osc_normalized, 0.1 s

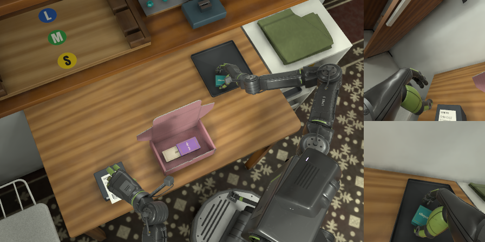R 487 -451 26, 37 18 -91, 60 -79 8, 62, tips 15 8 125, 24 85 126, 6 85 125, -10 40 66, -21 39 59. L 559 201 280, 46 -19 -87, -88 5 -48, 36, tips 15 -21 124, 24 -72 125, 6 -73 125, -10 -40 66, -21 -39 59. Base. Camera 290 386 1526, 14 -35 -93, -85 -52 6

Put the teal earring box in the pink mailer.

[-0.005, 0.013, -0.016, 0.000, 0.000, 0.000, -0.26, -0.001, 0.007, 0.000, 0.000, -0.006, 0.000, 0.000, -0.007, 0.000, 0.000, 0.000, 0.000, 0.000, 0.000, 0.000, 0.000, 0.000, 0.000, 0.000, 0.000, 0.000, 0.25, 0.000, 0.000, 0.000, 0.000, 0.000, 0.000, 0.000, 0.000, 0.000, 0.000, 0.000, 0.000, 0.000, 0.000, 0.000, 0.000, 0.000, 0.000]
